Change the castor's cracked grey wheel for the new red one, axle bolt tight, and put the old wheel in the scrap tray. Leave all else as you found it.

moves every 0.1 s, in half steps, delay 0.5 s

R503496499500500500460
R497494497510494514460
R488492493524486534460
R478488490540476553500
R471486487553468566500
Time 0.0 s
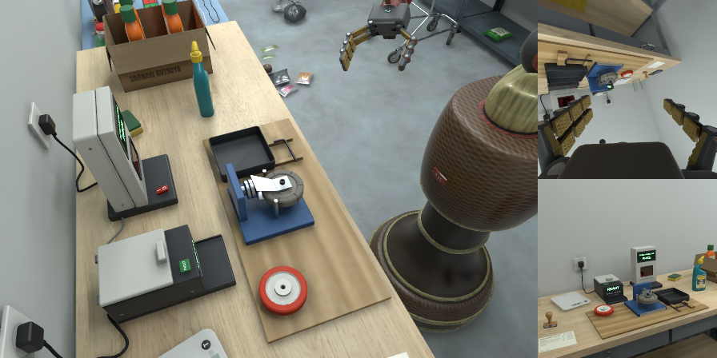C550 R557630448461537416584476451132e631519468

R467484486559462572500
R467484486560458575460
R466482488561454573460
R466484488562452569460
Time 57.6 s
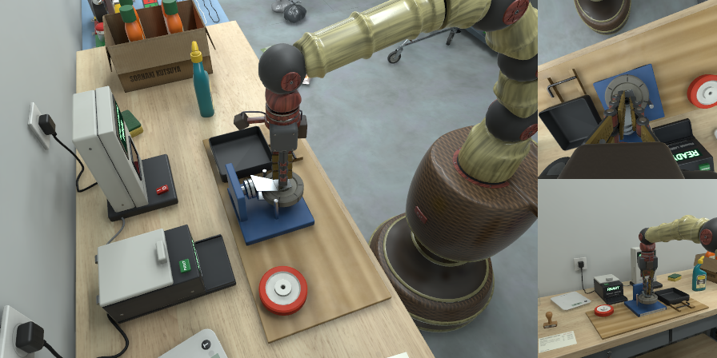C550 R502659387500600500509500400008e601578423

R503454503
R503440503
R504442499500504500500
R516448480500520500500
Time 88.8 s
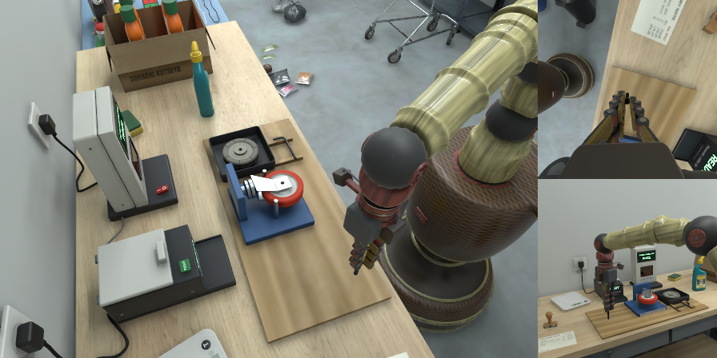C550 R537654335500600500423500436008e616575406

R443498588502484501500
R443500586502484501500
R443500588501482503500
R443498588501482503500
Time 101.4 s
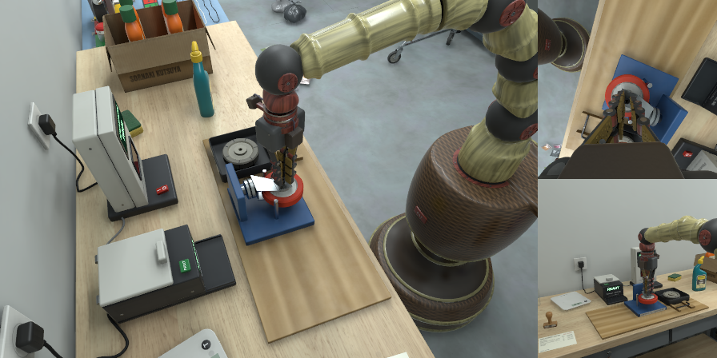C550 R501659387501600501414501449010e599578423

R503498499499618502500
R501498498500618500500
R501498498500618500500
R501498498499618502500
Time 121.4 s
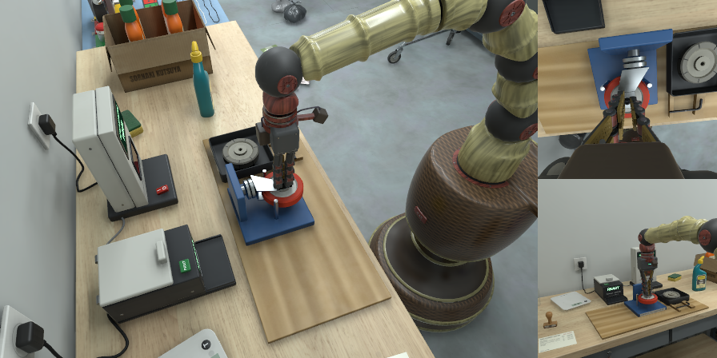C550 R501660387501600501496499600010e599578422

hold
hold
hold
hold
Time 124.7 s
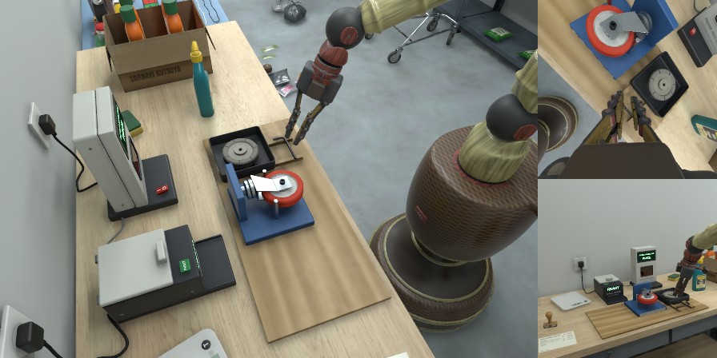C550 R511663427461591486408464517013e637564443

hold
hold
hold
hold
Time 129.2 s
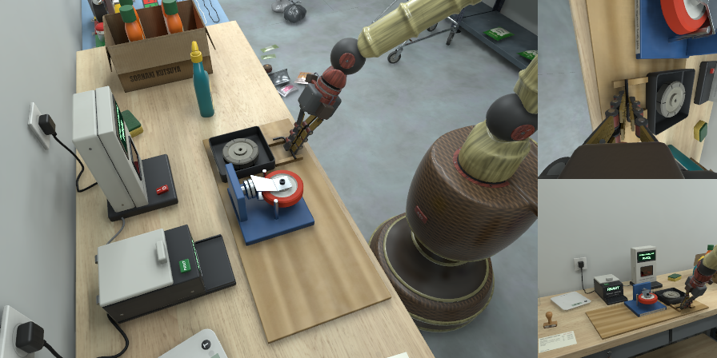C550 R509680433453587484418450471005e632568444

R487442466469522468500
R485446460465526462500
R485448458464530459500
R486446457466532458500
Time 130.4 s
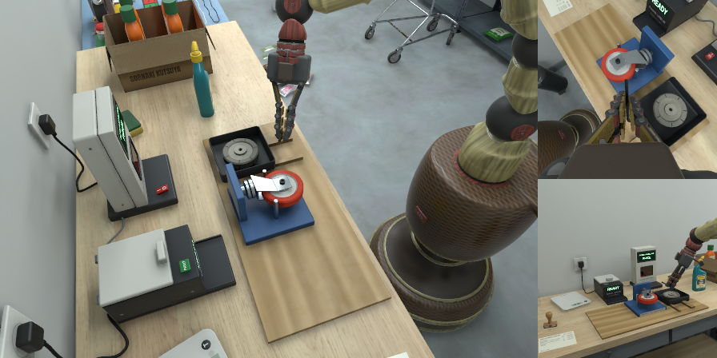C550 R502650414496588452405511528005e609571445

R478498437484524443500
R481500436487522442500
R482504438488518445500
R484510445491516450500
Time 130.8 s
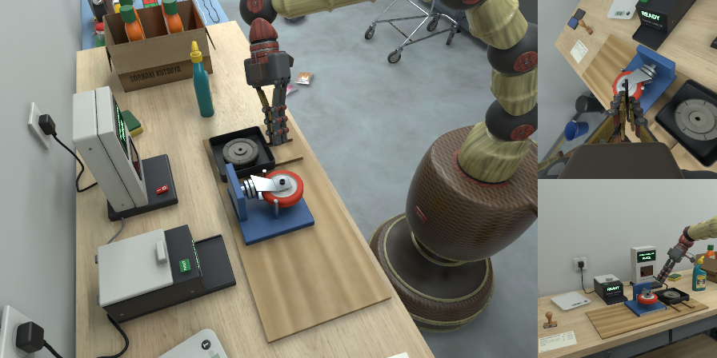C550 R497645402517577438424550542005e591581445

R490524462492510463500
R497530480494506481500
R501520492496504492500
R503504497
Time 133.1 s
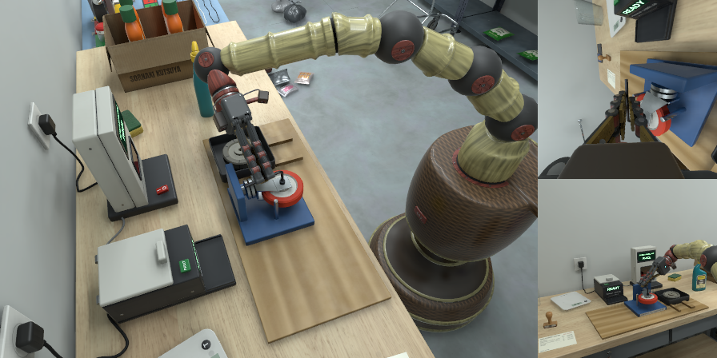C550 R490654384541550423478587545005e567605441

hold
hold
hold
hold
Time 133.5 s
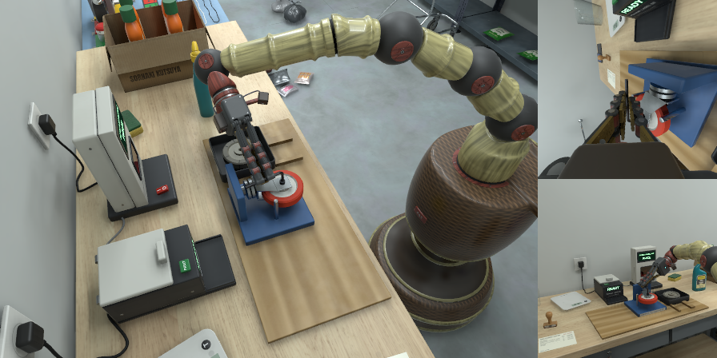C550 R490654384541550423478587545005e567606441

R502498501
R502500501500502500500
R502502501500504500500
R504500501499506502500
R504500501499506502500
R504500501500506500500
R502500501502506501500
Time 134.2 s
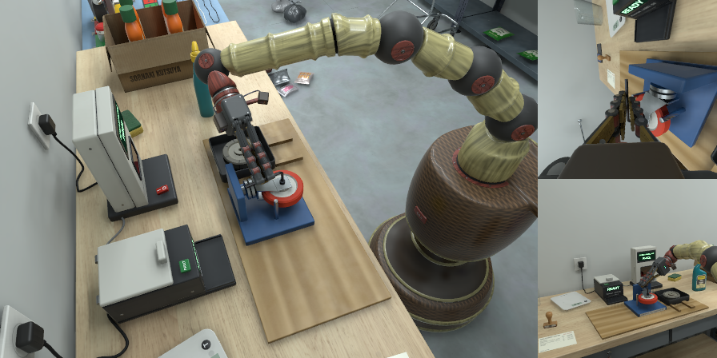C550 R490654384540550423478587545005e567605441

R502500501502508501500
R503500503500508500500
R503498503499506502500
R502500501499506502500
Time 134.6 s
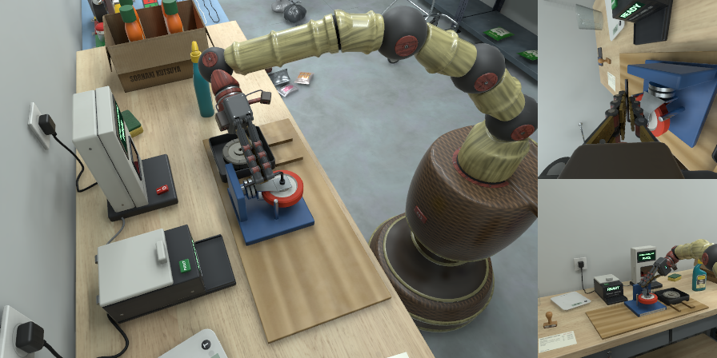C550 R490654384537549421480587545005e569603442

R501500503502508501500
R501500503502508501500
R503498503501506503500
R502498501499506502500
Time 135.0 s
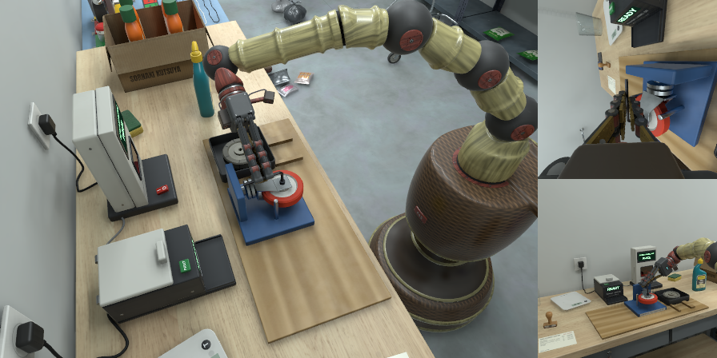C550 R490654385533549419483587546005e571600443

R501498503500506500500
R501500503500508500500
R503498503501508503500
R504498501501506503500
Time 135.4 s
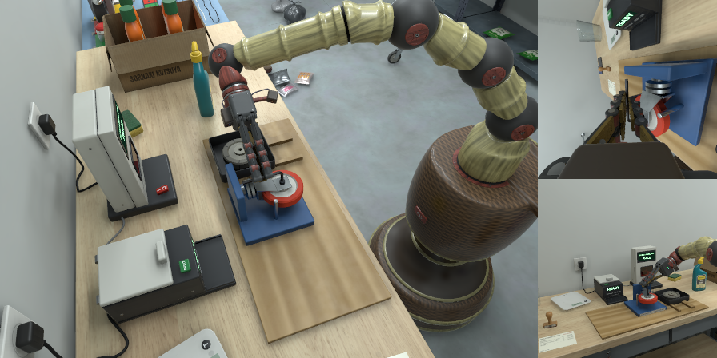C550 R490654386528550418485587548005e574598443

R502494501500506500500
R501498503500506500500
R501498503499508502500
R503498503502508501500
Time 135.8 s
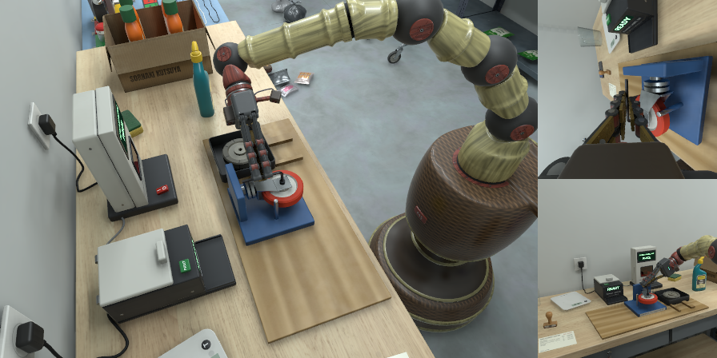C550 R490655386523550416488587548005e576595444

R501498503502506501500
R501498503500506500500
R501498503500508500500
R501500503499508502500
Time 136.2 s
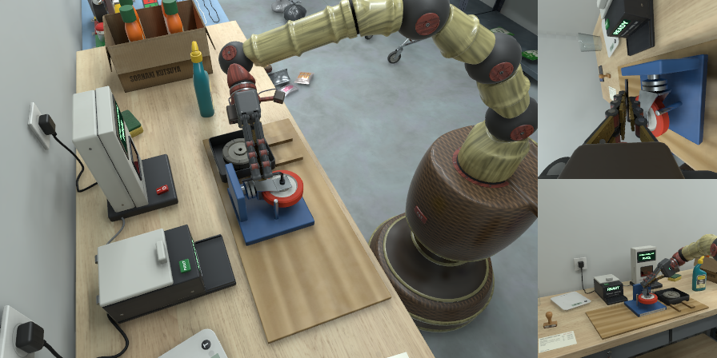C550 R490655387519550415491587549005e579593445

R501500503499506502500
R502502501
hold
R503500499502500501500
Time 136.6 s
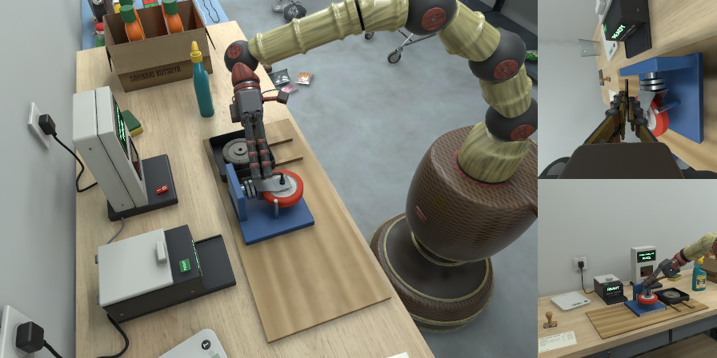C550 R490655387515550415494587550005e581591445

hold
hold
hold
R502500501501504503500
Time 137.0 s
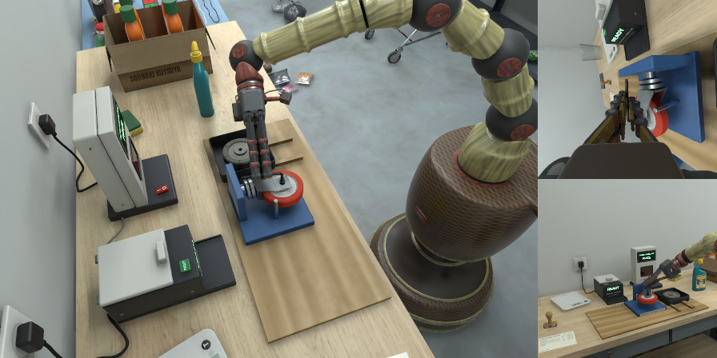C550 R490655388512549414495587549005e582590446

R501500503501506503500
R503498503499510502500
R502498505500512500500
R502498505502514501500
R502498505502514501500
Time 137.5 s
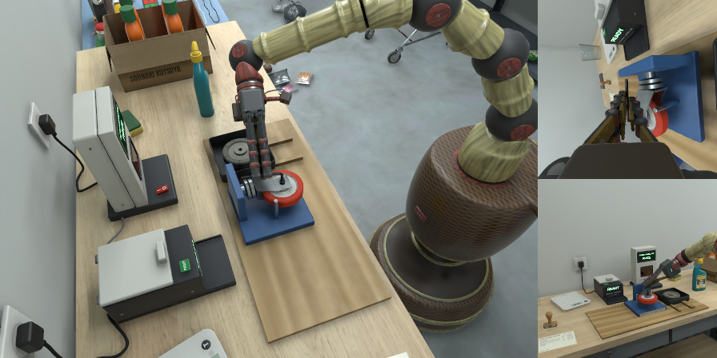C550 R490655388512550414495587550005e583589446

R502498505501514503500
R502498505502512501500
R503500503502512501500
R502500505500514500500
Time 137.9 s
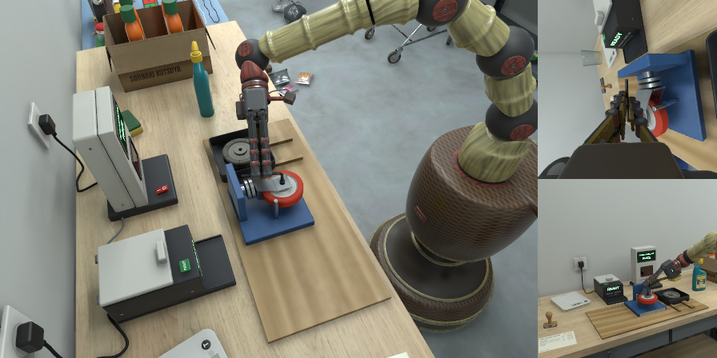C550 R490655389505550413499587550005e587586446

R502500505500514500500
R503498503502512501500
R502498501502508501500
R502498501
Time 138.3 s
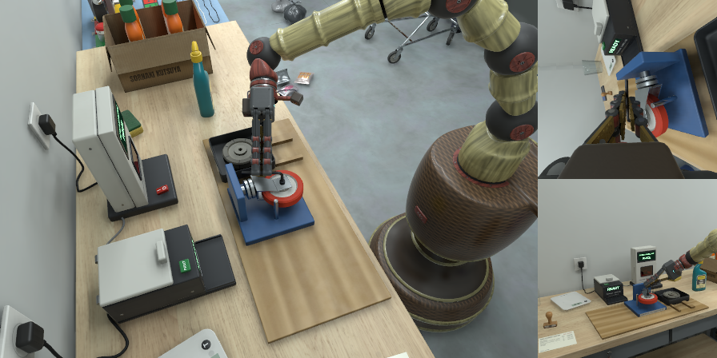C550 R490655390496550414504586550005e592582446

hold
hold
hold
R502498501502506501500
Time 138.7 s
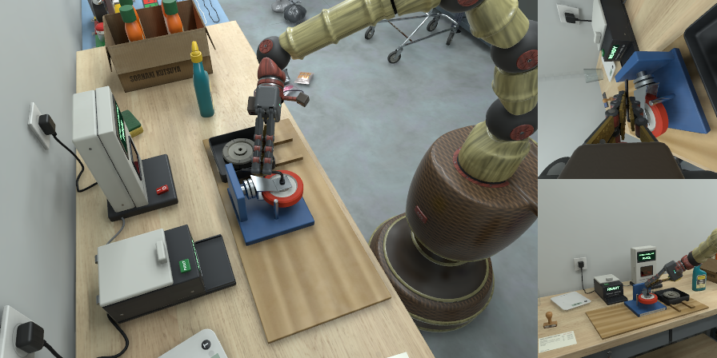C550 R490655391488550414509587549005e596580447

R503498503502508501500
R503498503502510501500
R501498503500508500500
hold
hold
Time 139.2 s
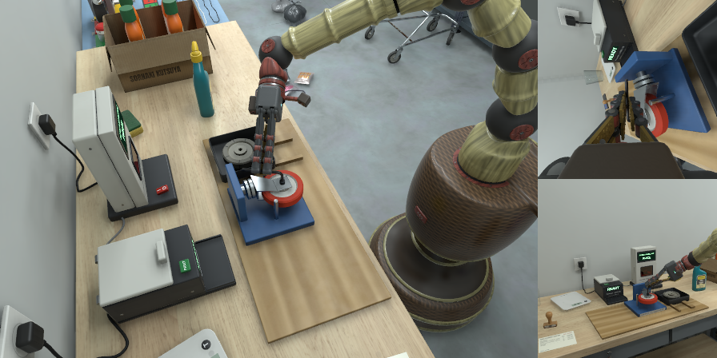C550 R490655391488550414509587549005e597579447

R502498501502504501500
R502498501502506501500
R503498503502508501500
R503498503502510501500
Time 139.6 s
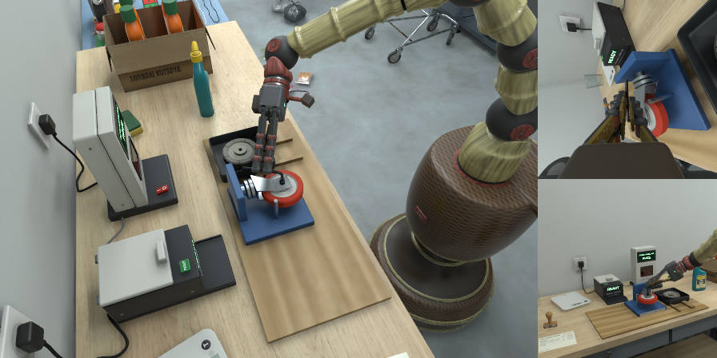C550 R491655392483550415512587548005e599578447

R503498503503510499500
hold
R500500500500502500500
hold
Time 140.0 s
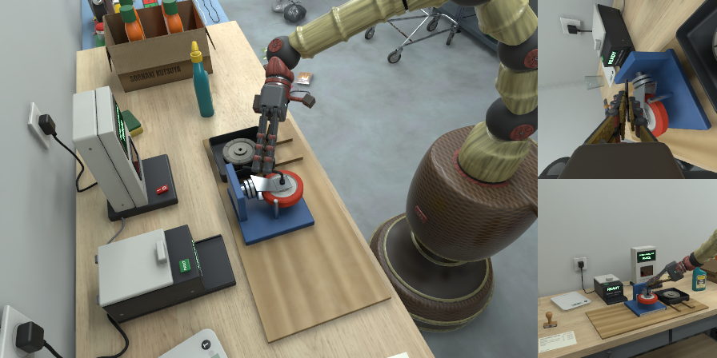C550 R491655392481550416512587549005e600577446

hold
R502498501
R501498503500506500500
R503498503500510500500
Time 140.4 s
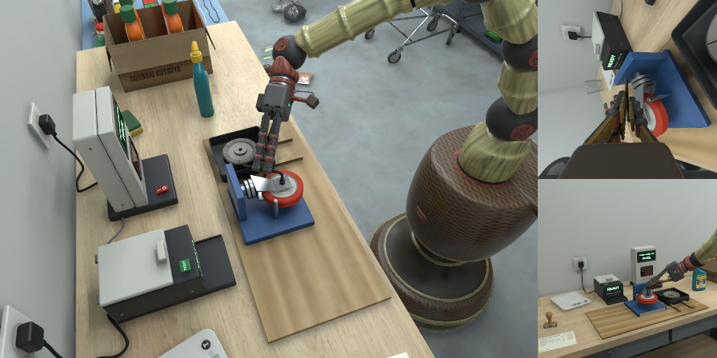C550 R491655392477551417515586549005e602576446

R503498503500512500500
R503498503
R502498501500506500500
hold
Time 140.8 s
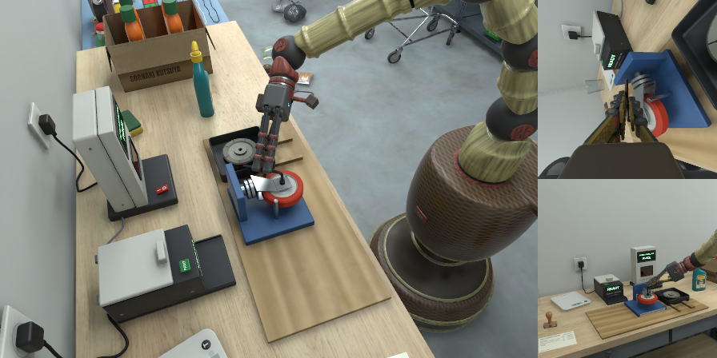C550 R491655392477550417515586548005e603576446

R502498501
hold
hold
R501498503501506498500
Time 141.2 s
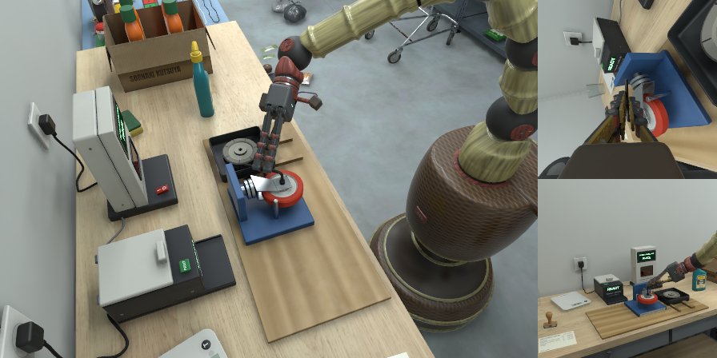C550 R491655393473550418517586547005e605574446

R503498503501510498500
R503498503502512501500
R503498503502510501500
hold
hold
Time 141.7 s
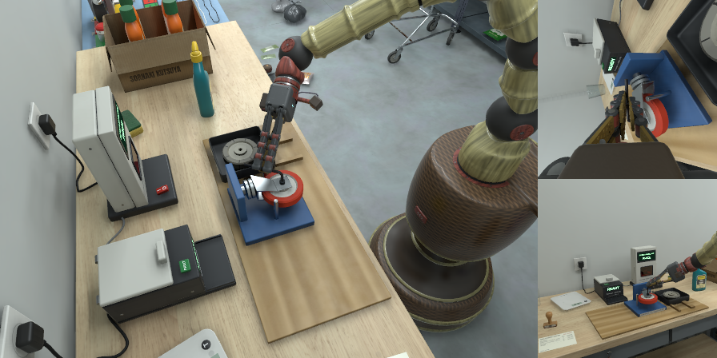C550 R491655393471550418518586547005e606574446

hold
R503498503500508500500
R503496503500510500500
R503496503500510500500
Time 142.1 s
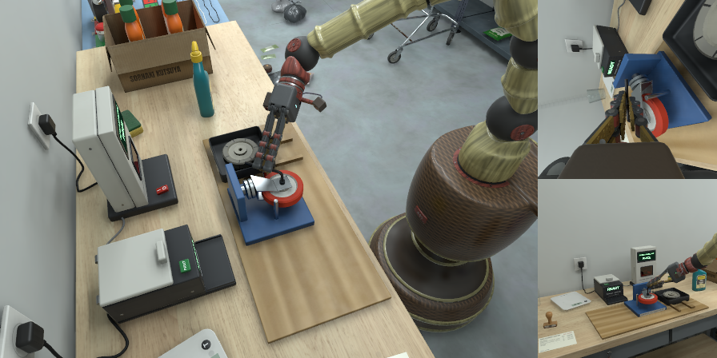C550 R492655393467551420520586546005e608573446

R503498503501510498500
hold
hold
hold
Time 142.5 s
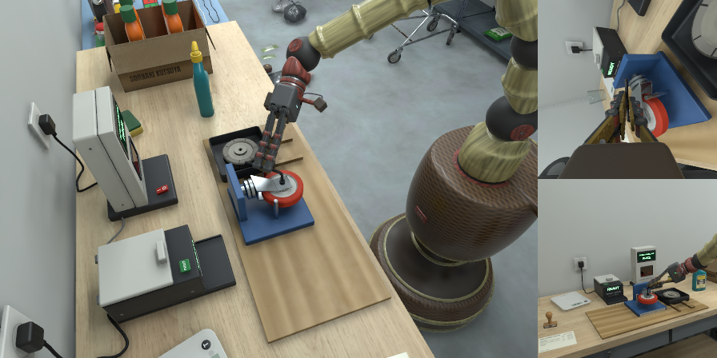C550 R492655394465550421521586546005e610572446

R503498503500506500500
R503498503500510500500
R503498503501512498500
R503498503501510498500
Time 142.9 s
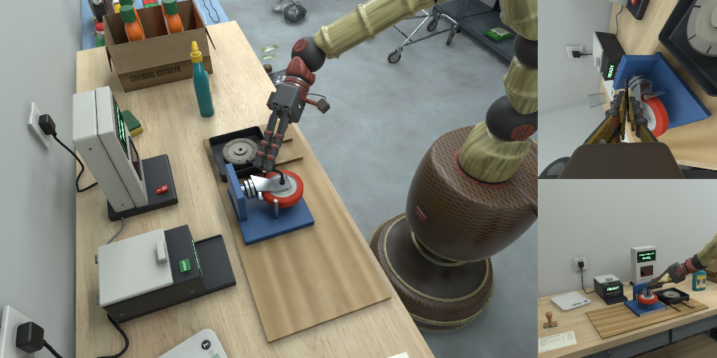C550 R492655394463551422523586545005e611572445

R503498503500508500500
hold
hold
R501498503501504498500
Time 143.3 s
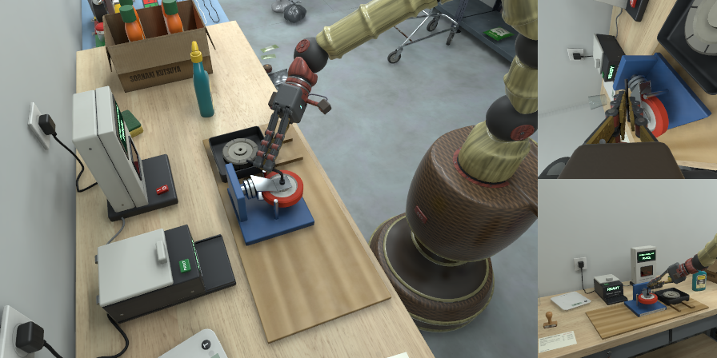C550 R492655394459551424525586544005e613571445

R503498503501506498500
R505498504500510500500
R505498504500512500500
R505498504501512498500
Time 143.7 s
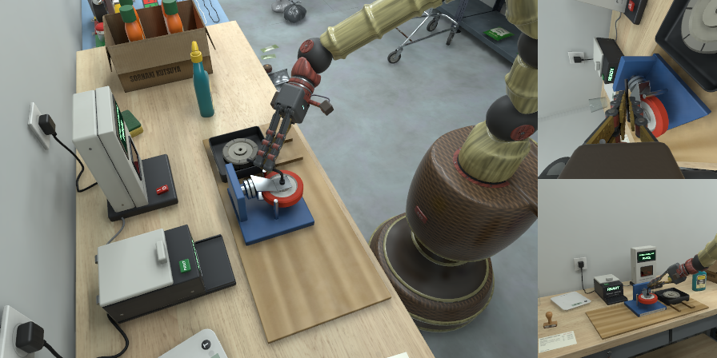C550 R493655394458551425525586544005e614570445

hold
hold
R503498503499504497500
R503498503499506497500
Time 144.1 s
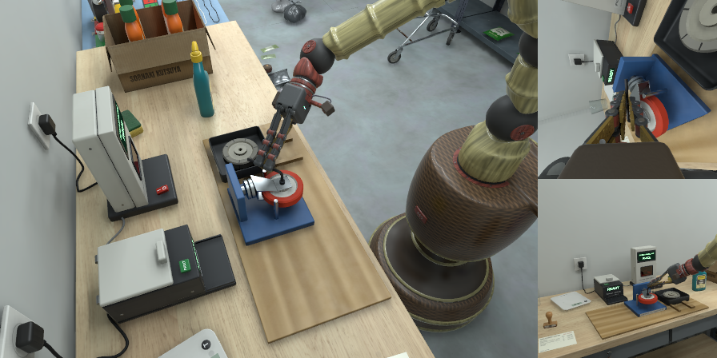C550 R493655395454550427527586543005e617570445

R505498504500510500500
R505498504500512500500
R505498504501512498500
hold
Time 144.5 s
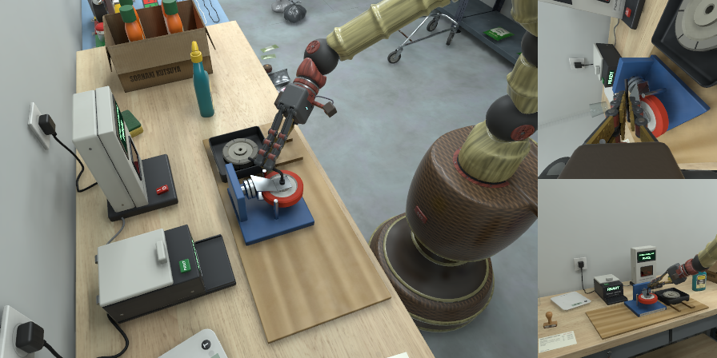C550 R493655395453551428528586542005e618569444

R503498503499506497500
hold
hold
R505498504
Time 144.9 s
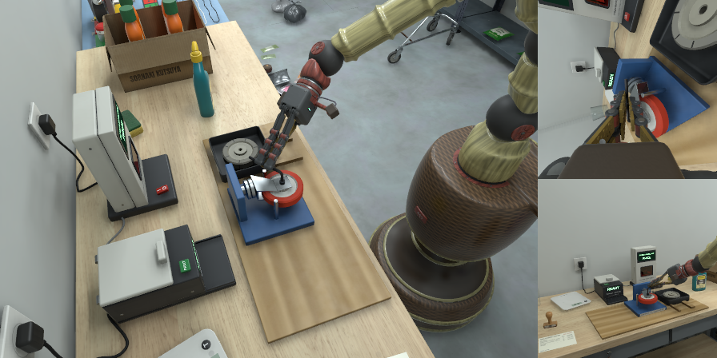C550 R493655395449551431530586541005e620568444

R505498504499508497500
R507498505499512497500
R507498505499514497500
R508498507499512497500
hold
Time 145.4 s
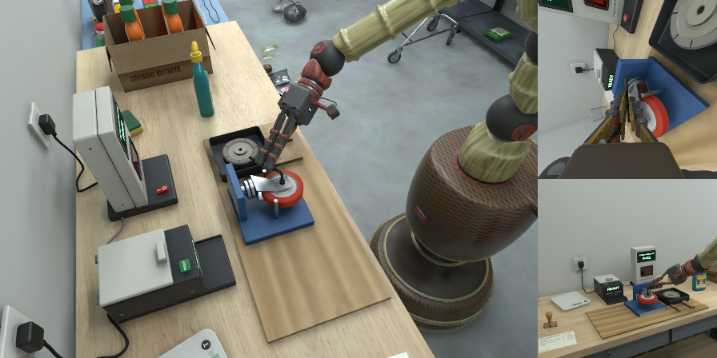C550 R493655395449551431530586541005e621568444

R506498506498508495500
hold
hold
hold
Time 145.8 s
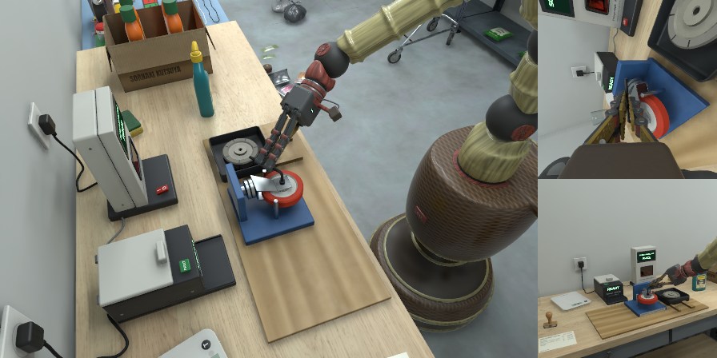C550 R494655395445550434531586540005e623568443

R503496503501498498500
R501494498502492501500
R501492498499492502500
R501490498499494502500
R500488500
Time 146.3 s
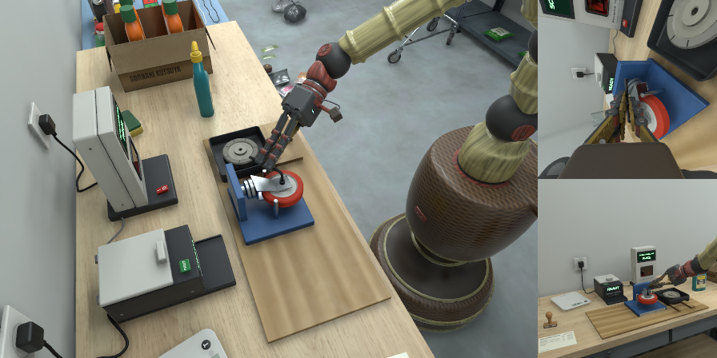C550 R494655395444551434532586539005e624567443

R502484501498502499500
R504486501
R502488501
R500490500
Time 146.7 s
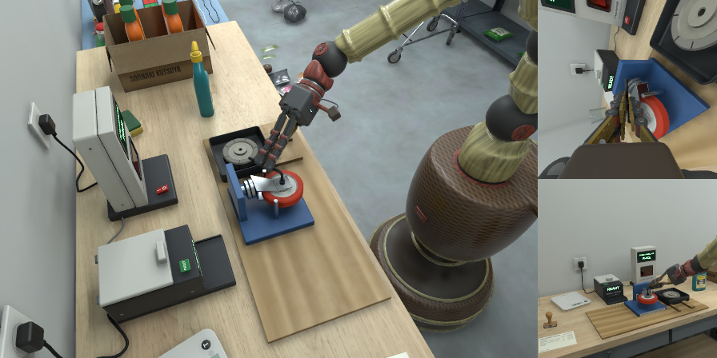C550 R493655395447551432528586542005e621568444

R500494500500498500500
hold
hold
R504496501
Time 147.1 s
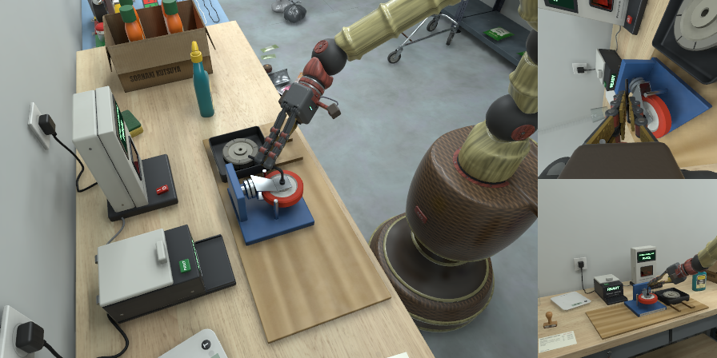C550 R494653395447550432529586542005e622568444

hold
hold
hold
R502496501
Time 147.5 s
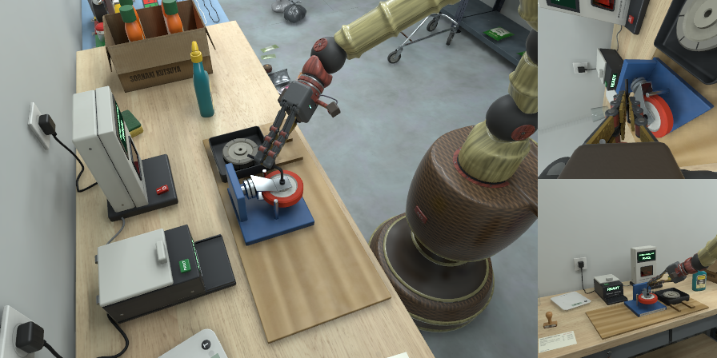C550 R493653395448551431528586542005e622568444

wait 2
R503472503503498503500
R505450508508496507500
R511452521523486519500
R517472536540474531500
R518488545551464540500
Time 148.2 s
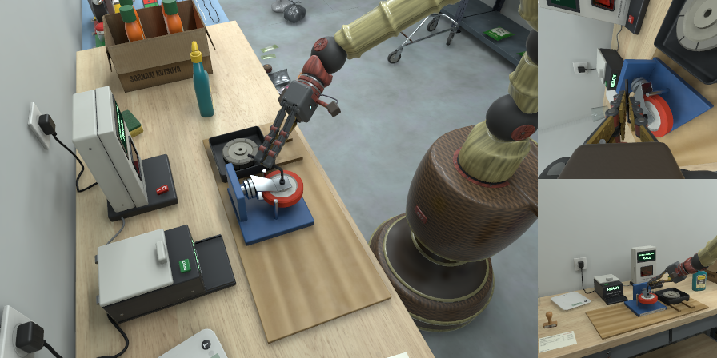C550 R493652395448551431528586542005e622568444

R519494547555460541500
R521498548556458539500
R522500546558456540500
R522506544557452538500
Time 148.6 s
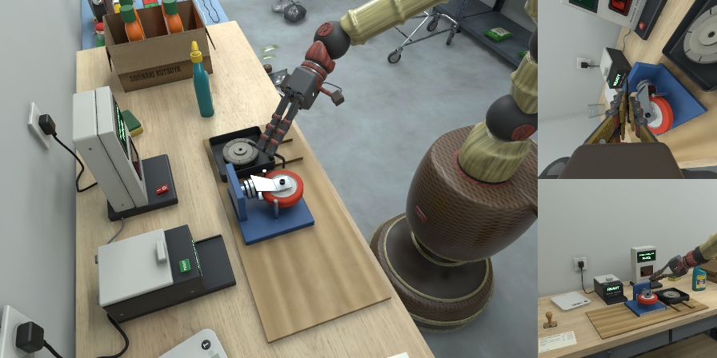C550 R495645399448555434511580558005e628565444

R520512544557452536500
R517520542556450533500
R518526538554448532500
R516532538555448531500
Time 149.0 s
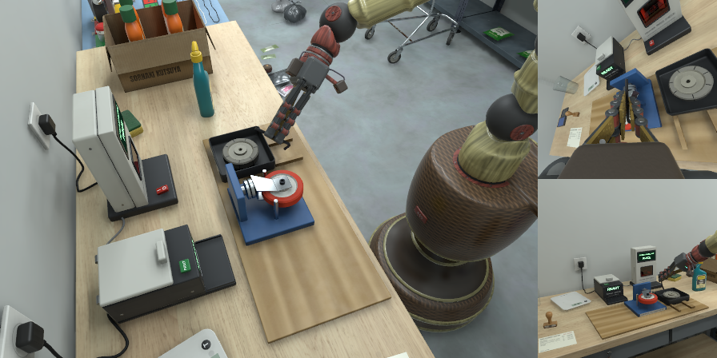C550 R499645410449564443467546582005e633564445

R517536536556446529500
R516538533554444526500
R516542533555444524500
R516544533554442522500
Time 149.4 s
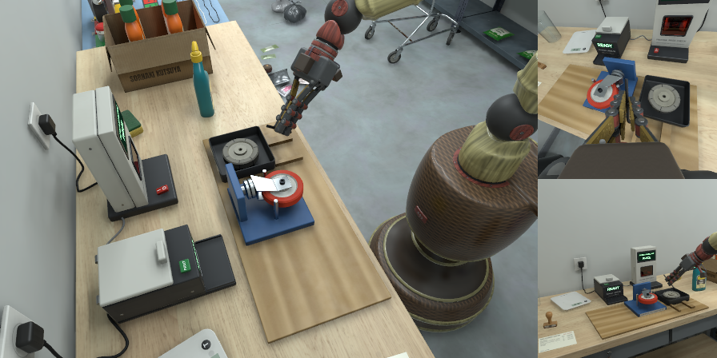C550 R503649419451573453430499571005e636564445

R516544531553442519500
R513550528545448516500
R511556521536458511500
R508554513523474506500
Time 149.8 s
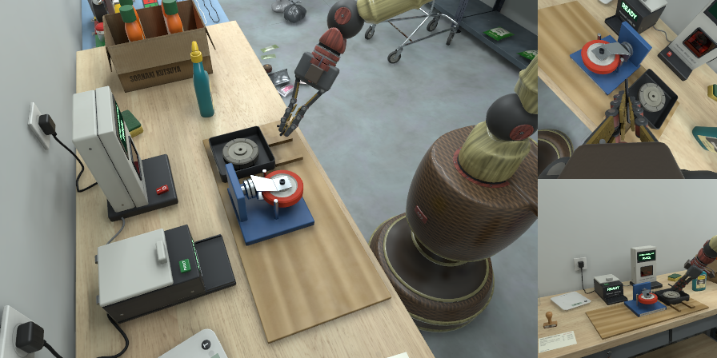C550 R506658426453581464412461528005e637565445

R506546506509488503500
R503526503
hold
hold
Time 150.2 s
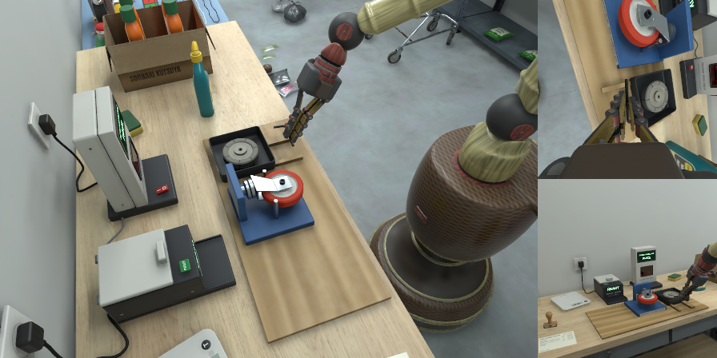C550 R509670432455586474416450479005e635567445

hold
hold
hold
hold
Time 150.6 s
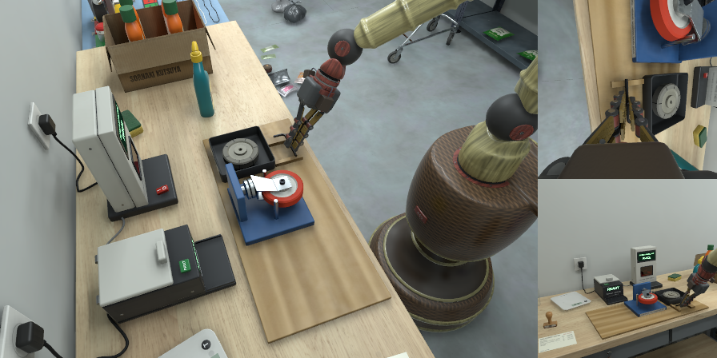C550 R509677433455586475418450472005e633569445

R500496500
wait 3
R503498499502500501500
R502504501
R502506501
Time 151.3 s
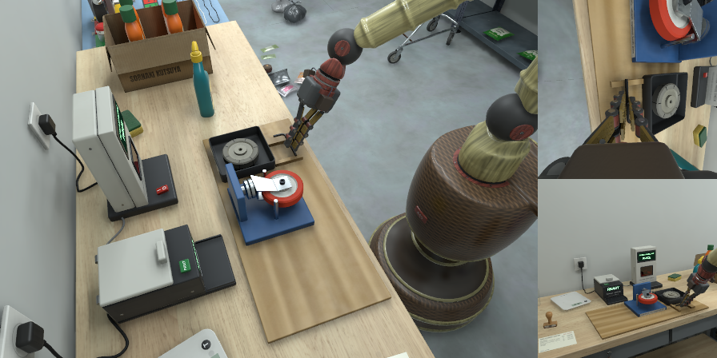C550 R509677433455586475418450472005e633569445

R502508501500502500500
R502506501
R502506501502500501500
R502504501
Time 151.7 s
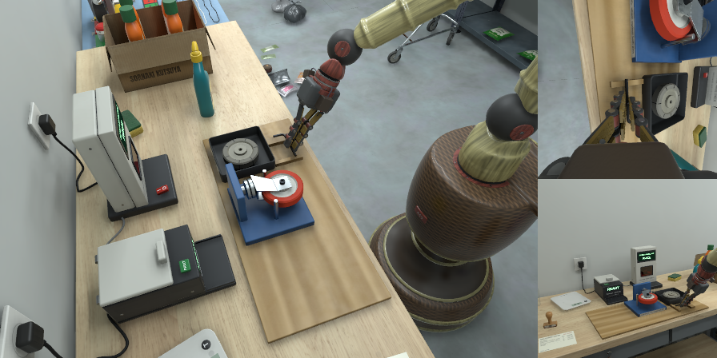C550 R509677433455586476418450472005e632569445

R502506501
R502504501
R502496501
hold
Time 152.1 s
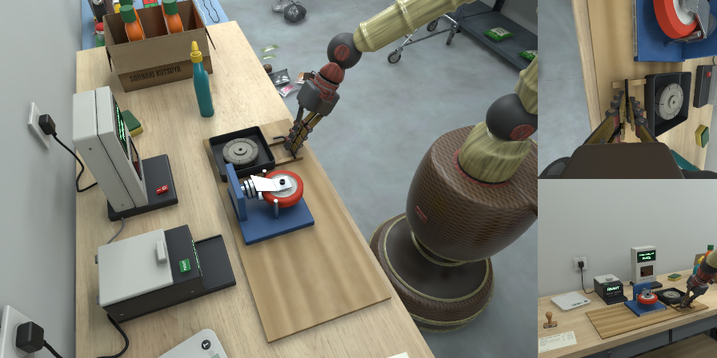C550 R508679433455586477418450472005e632569445

hold
hold
hold
hold
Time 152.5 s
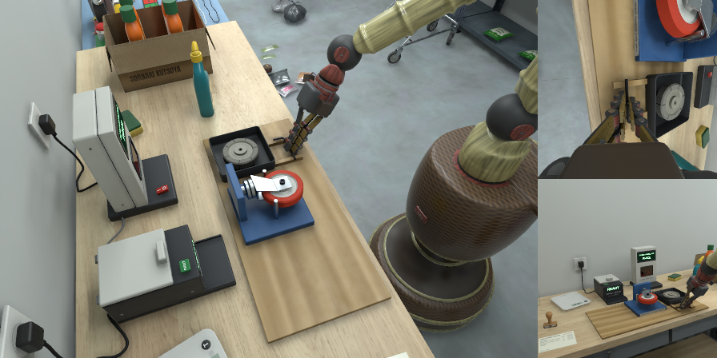C550 R508680433455586477418450472005e631569445

R502496501500500500510
R504496501500500500508
hold
R503498499
hold
hold
R502498501
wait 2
